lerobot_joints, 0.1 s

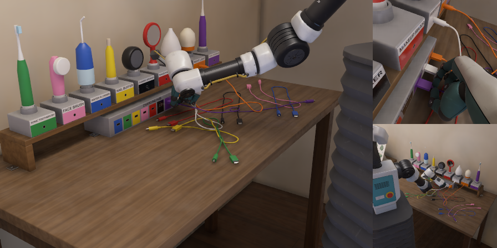R joints 15 33 55 -8 -88 146, 323 -649 22, 20 -34 -92, -87 -50 0, 0, tips 17 38 106, 20 53 108, 7 45 63, -10 43 56, -22 41 51. Torso joints 427. Base. Camera 881 654 533, -38 -84 -38, -91 42 -1
{"j1.pos": 14.8, "j2.pos": 33.1, "j3.pos": 55.2, "j4.pos": -8.1, "j5.pos": -88.2, "j6.pos": 145.6, "grip.pos": 0, "thumb_x.pos": 16.8, "thumb_y.pos": 37.9, "thumb_z.pos": 105.8, "index_x.pos": 20.4, "index_y.pos": 52.6, "index_z.pos": 108.3, "middle_x.pos": 6.7, "middle_y.pos": 44.9, "middle_z.pos": 63.0, "ring_x.pos": -10.4, "ring_y.pos": 43.0, "ring_z.pos": 55.7, "little_x.pos": -21.9, "little_y.pos": 41.4, "little_z.pos": 50.7, "t1.pos": 426.9, "forward.pos": 0.0, "left.pos": 0.0, "turn_left.pos": 0.0}

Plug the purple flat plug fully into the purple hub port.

{"j1.pos": 14.8, "j2.pos": 33.4, "j3.pos": 55.3, "j4.pos": -8.2, "j5.pos": -87.7, "j6.pos": 145.4, "grip.pos": 0, "thumb_x.pos": 17.8, "thumb_y.pos": 41.0, "thumb_z.pos": 103.8, "index_x.pos": 20.4, "index_y.pos": 49.6, "index_z.pos": 105.3, "middle_x.pos": 6.7, "middle_y.pos": 43.9, "middle_z.pos": 68.0, "ring_x.pos": -10.4, "ring_y.pos": 42.1, "ring_z.pos": 57.8, "little_x.pos": -20.9, "little_y.pos": 40.4, "little_z.pos": 53.7, "t1.pos": 426.9, "forward.pos": 0.1, "left.pos": -0.1, "turn_left.pos": 0.0}
